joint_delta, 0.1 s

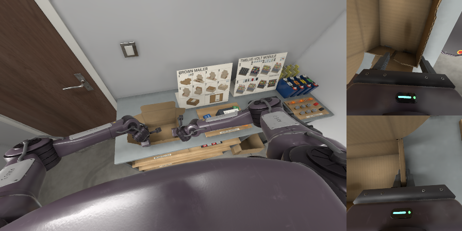R joints 55 37 -110 94 -15 -52 120, 460 -125 25, 54 -1 -84, -2 -100 0, 9. L joints 53 32 -92 95 -58 -45 54, 422 96 57, 25 2 -97, -97 -7 -25, 80. Torso joints 881. Base. Head -12 58. Camera 123 -14 778, 52 -11 -85, -21 -98 0

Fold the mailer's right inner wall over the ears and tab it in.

R503494478497538493490497 L499499501497497504502499
